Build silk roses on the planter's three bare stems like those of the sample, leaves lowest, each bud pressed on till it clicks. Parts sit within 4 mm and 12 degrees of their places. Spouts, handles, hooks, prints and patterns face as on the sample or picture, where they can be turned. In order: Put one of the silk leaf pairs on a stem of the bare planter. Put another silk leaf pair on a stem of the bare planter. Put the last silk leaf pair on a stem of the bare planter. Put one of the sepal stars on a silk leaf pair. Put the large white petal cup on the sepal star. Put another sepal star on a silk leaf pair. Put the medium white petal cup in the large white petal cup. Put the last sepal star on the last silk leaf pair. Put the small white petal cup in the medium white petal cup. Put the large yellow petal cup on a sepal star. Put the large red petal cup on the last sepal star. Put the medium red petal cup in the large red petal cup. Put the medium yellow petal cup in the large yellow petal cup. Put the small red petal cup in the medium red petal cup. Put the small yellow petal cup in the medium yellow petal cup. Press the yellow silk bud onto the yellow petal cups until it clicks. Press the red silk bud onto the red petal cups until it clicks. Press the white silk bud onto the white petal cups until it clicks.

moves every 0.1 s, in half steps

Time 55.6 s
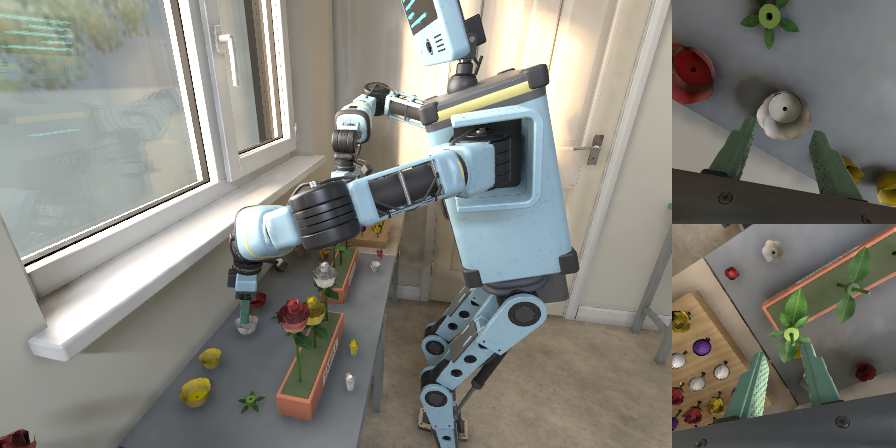C523 R507593509500600500451500413032e537513575 L439632423483598497519500402052e495546373

hold
hold
hold
R509490522500496500530 L501502502500512500516
R518480548501492502500 L501504502500526500524
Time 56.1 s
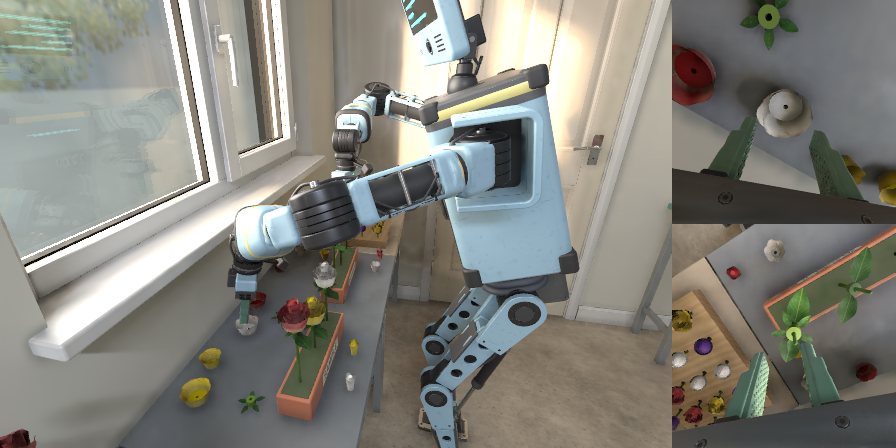C523 R508592511500600500452500412035e538512577 L439632423483598497515500401059e495546372

R529468572502488503500 L504504502500532500500
R537462588502484503500 L504506502500530500500
R538458594502482503500e589484578 L501504502500518500500
R539458596502480503500e599486575
R539458596502480503500
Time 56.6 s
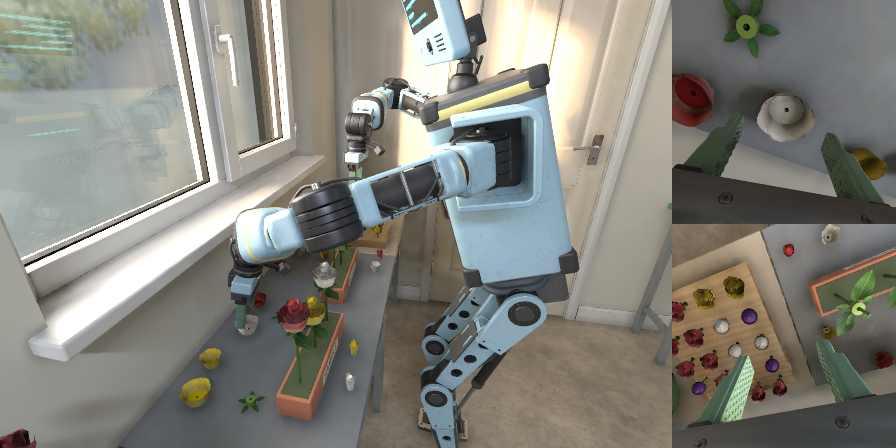C523 R517582534495600501465500406062e560508596 L440633424482598501495500400076e496546371

R540460593502482503500
R538458594502482503500
R538460590501482502500
R530468571501488502500e587518530
R520478551501492502500
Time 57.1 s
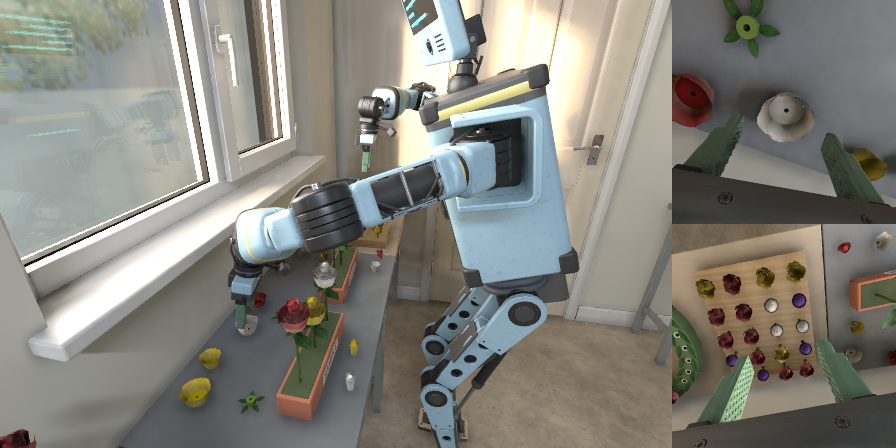C523 R528572557491600501481499402062e588514609 L440633424482598501495500400076e496547371

R509490525
R501496509
hold
hold
L500510500500508500500
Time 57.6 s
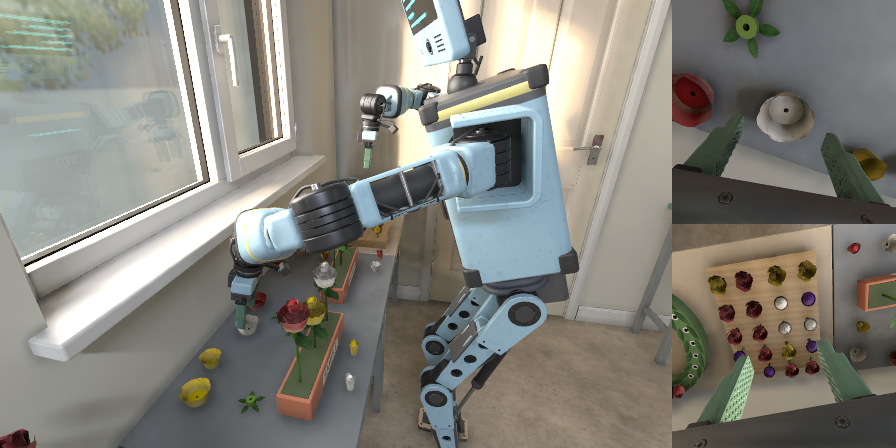C523 R529570561491600501482500402062e591515610 L440633423482598501496500400076e496547371

L500518500500516500500
L502524499500518500500
L500522500500518500500
L499522498
L500522500500504500500
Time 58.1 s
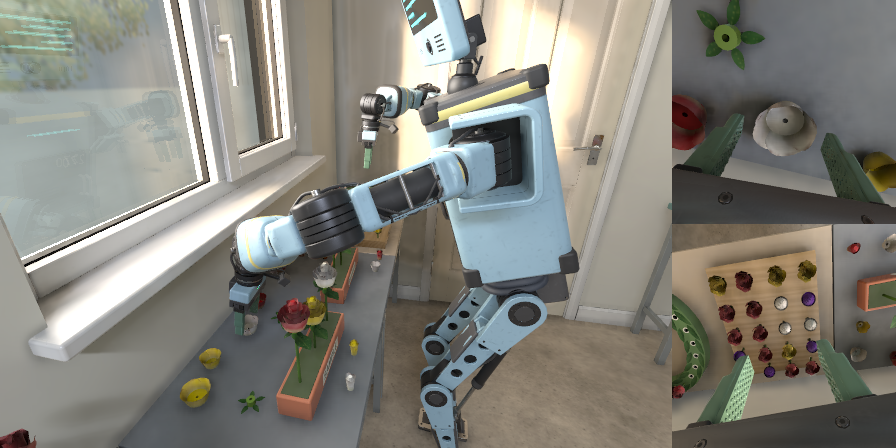C523 R529570561491600501482500402062e591515610 L440639423483598503482500402076e496550372

L500516500
L500508500
hold
L500500500
L500500500500500500476
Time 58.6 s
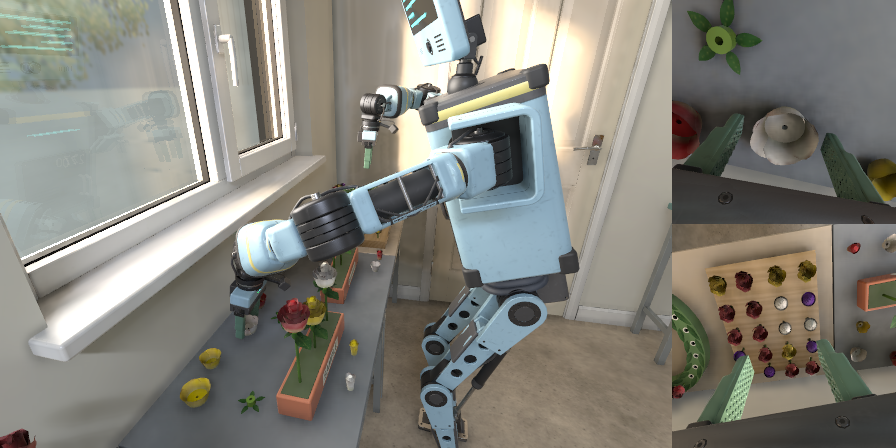C523 R529570561491600501482500402062e591515610 L440641423483598503481500402076e496551373

hold
hold
hold
L500500500500500500497
hold
L500498500
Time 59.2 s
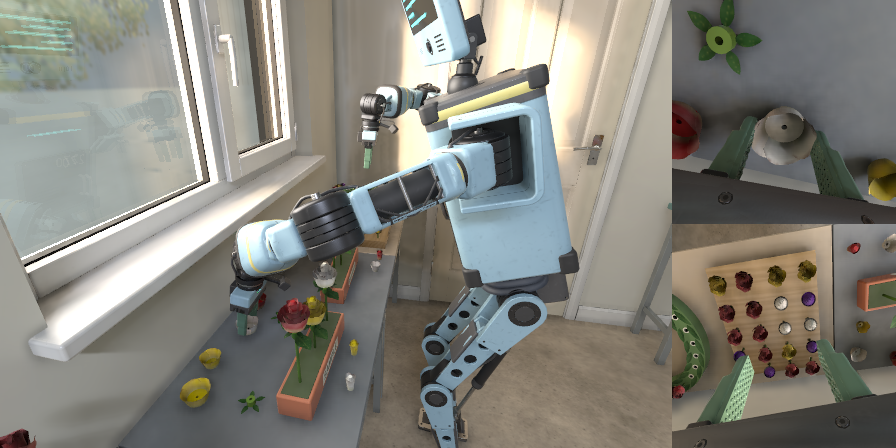C523 R529570561491600501482500402062e591515610 L440641423483598503481500402052e496551373

L501488502
L505474508e496480498
L516462525500496500500
L529456543500494500500
L540450560500492500500
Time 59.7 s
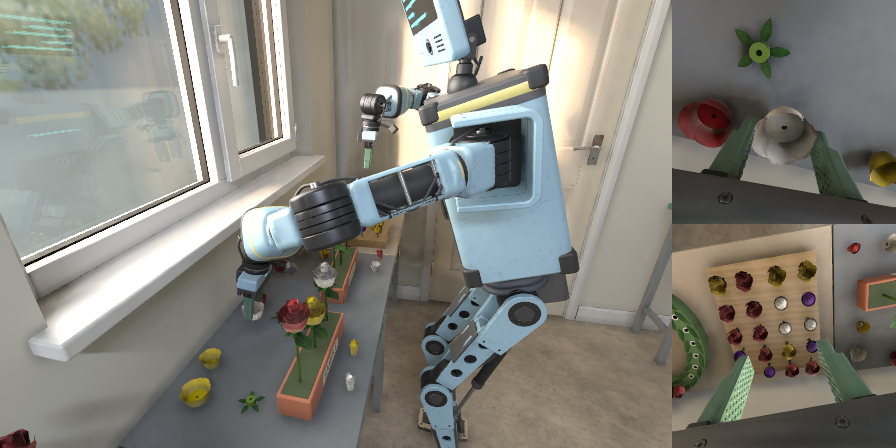C523 R529570561491600501482500402062e591515610 L445632430483598503484500401052e496546372

L546444570500490500500
L549444573500488500500
L550444572499488498500e484474531
L550444572499488498500e481472538
L551446574502488499500e482476542
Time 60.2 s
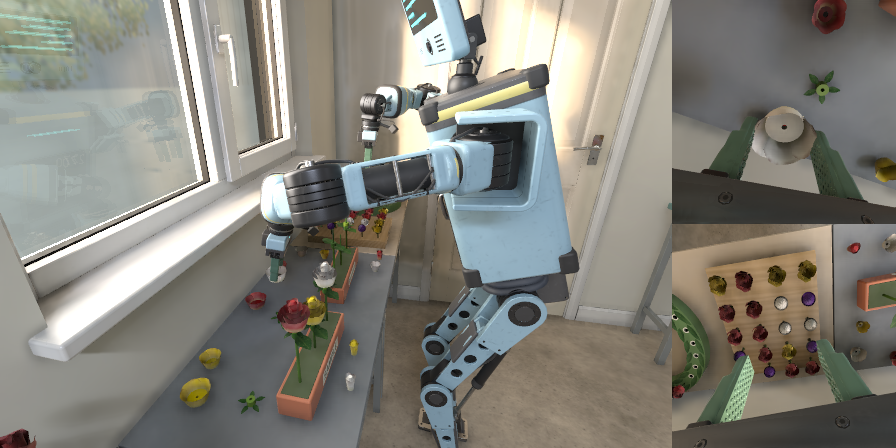C523 R529571561491600501482500402062e591515610 L458617450482598500495499400052e492540379

L552450576502486499500e484480546
L551446574500486500500e484478553
L554450575500488500500e484478557
L557454575500488500500e485480562
L559454574502488499500e488480567
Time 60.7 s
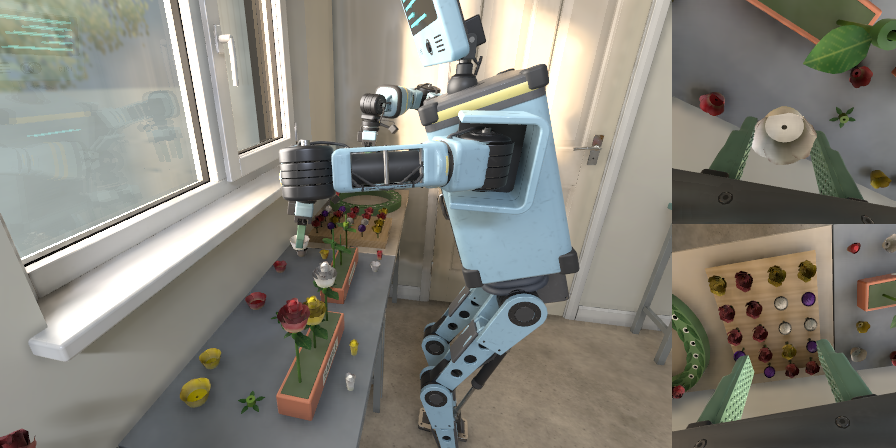C523 R529570561491600501482500402062e591515610 L473603470482598498508500400052e487534394

L562460572501486497500e492482569
L567462573500488500500
L570468570500488500500
L571470568502490499500
L570466570502490499500
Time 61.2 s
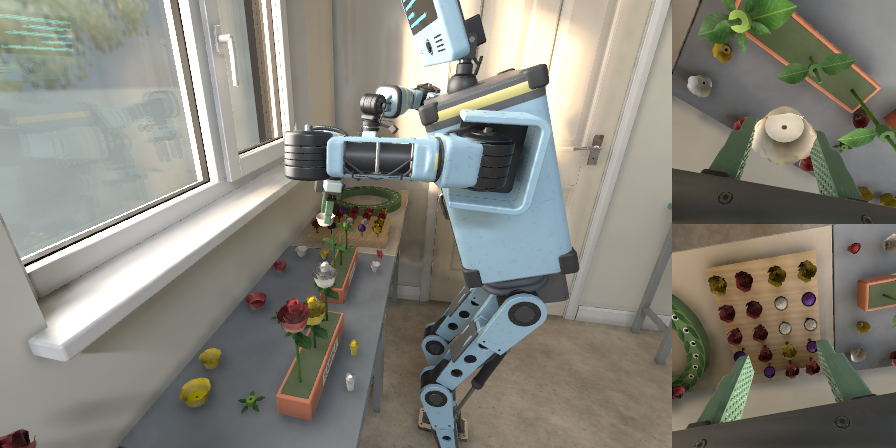C523 R529570561491600501482500402062e591515610 L492593489483598497519500402052e486530414

L566466567e511478581
L560468566500496500500
L546474551
L531482535
L513492518
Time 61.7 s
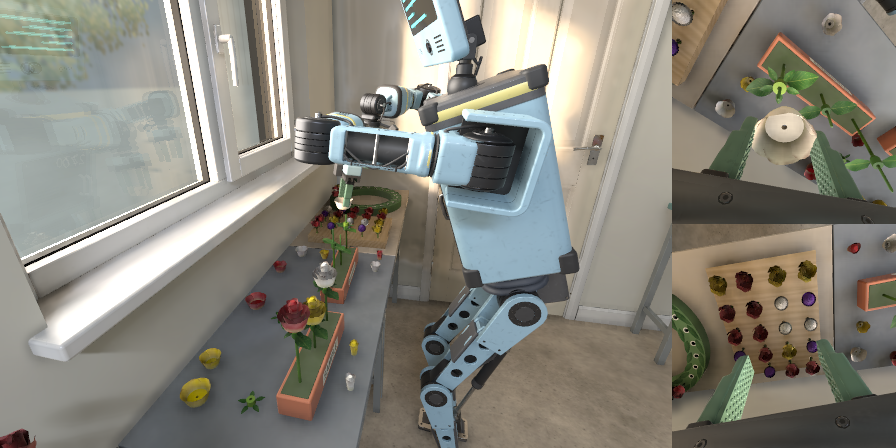C523 R529570561491600501482500402062e591515610 L505587503483598496522500402052e490526432

L503498505
hold
hold
L504514507
L509526514
L509528514
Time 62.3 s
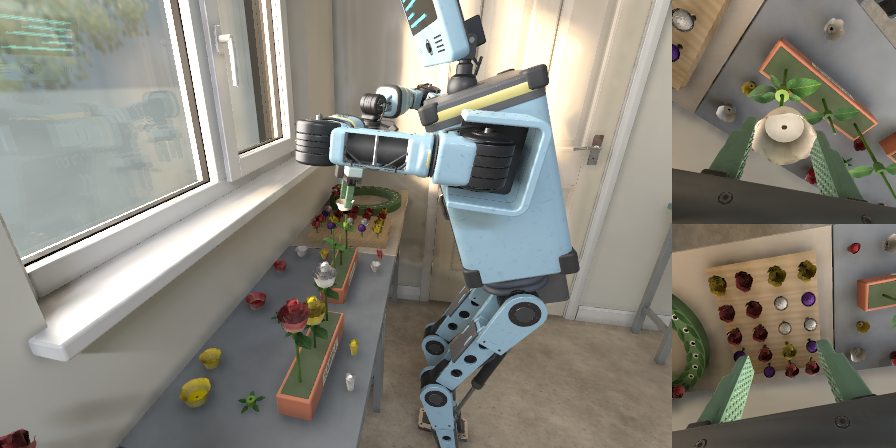C523 R529570560491600501482500402062e591515610 L506589504483598496521500402052e490528434

L503524508
L501522502
L500522500
L500528500
L501532502
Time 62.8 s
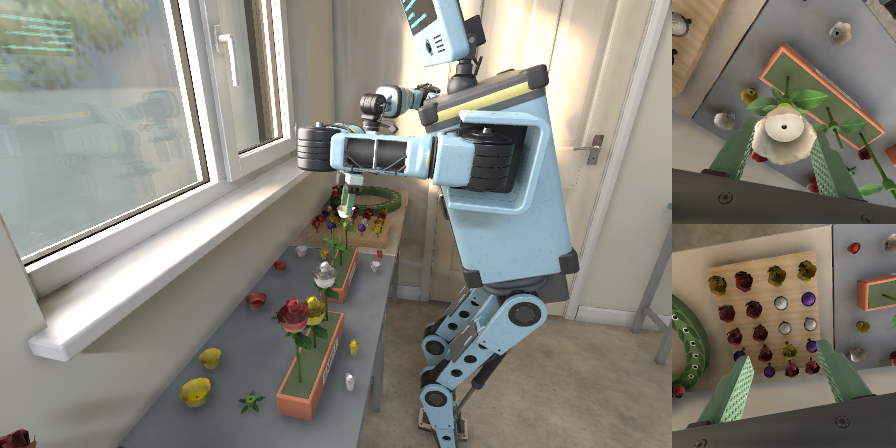C523 R529570560491600501482500402062e591515610 L506596505483598496522500402052e491532436

L501530502e502510503
L500522500
L499512498
hold
hold
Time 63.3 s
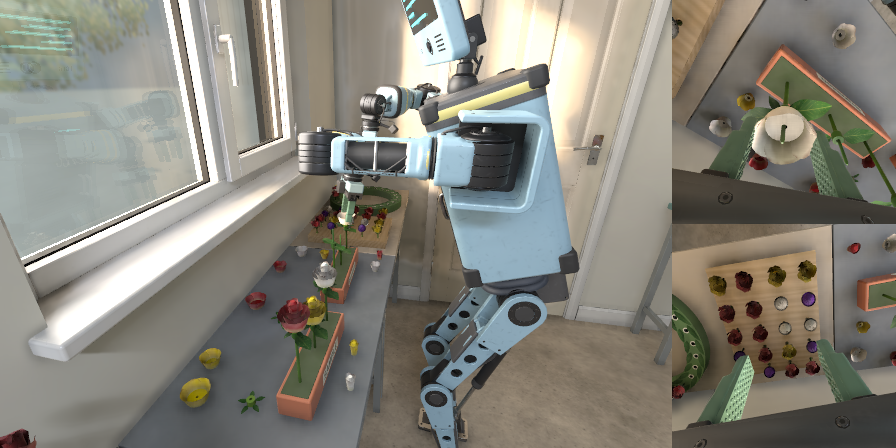C523 R529570561491600501482500402062e591515610 L506601505483598496522500402052e491534436

hold
L500500500500500500516
hold
hold
hold
R492508495500498500500 L500490500
